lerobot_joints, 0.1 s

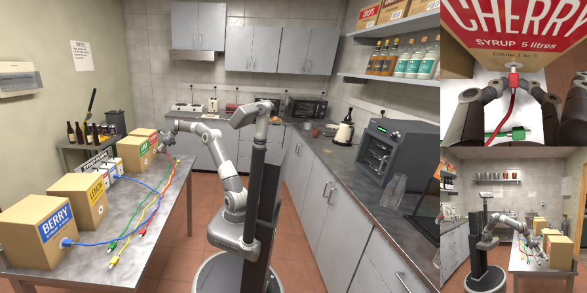R joints 37 43 14 57 1 61 23, 821 -300 75, 60 13 -79, 25 -97 3, 14, tips 0 -20 174, 30 122 160, 0 18 177, -30 126 155. Torso joints 535. Base. Camera -214 890 736, 37 -85 -37, -91 -41 4
{"j1.pos": 36.6, "j2.pos": 42.8, "j3.pos": 14.2, "j4.pos": 57.5, "j5.pos": 1.1, "j6.pos": 61.1, "j7.pos": 22.7, "grip.pos": 9, "thumb_x.pos": 0.0, "thumb_y.pos": -20.0, "thumb_z.pos": 174.3, "index_x.pos": 30.3, "index_y.pos": 121.8, "index_z.pos": 159.5, "middle_x.pos": 0.0, "middle_y.pos": 17.6, "middle_z.pos": 176.8, "ring_x.pos": -30.3, "ring_y.pos": 126.2, "ring_z.pos": 155.4, "t1.pos": 535.1, "forward.pos": 0.0, "left.pos": 0.0, "turn_left.pos": 0.0}

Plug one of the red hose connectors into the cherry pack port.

{"j1.pos": 35.8, "j2.pos": 43.9, "j3.pos": 13.8, "j4.pos": 55.6, "j5.pos": 0.5, "j6.pos": 61.8, "j7.pos": 23.2, "grip.pos": 0, "thumb_x.pos": 0.0, "thumb_y.pos": 13.9, "thumb_z.pos": 155.5, "index_x.pos": 30.3, "index_y.pos": 127.0, "index_z.pos": 154.3, "middle_x.pos": 0.0, "middle_y.pos": -32.8, "middle_z.pos": 142.6, "ring_x.pos": -30.3, "ring_y.pos": 126.5, "ring_z.pos": 155.2, "t1.pos": 535.1, "forward.pos": 0.1, "left.pos": 0.0, "turn_left.pos": 0.0}
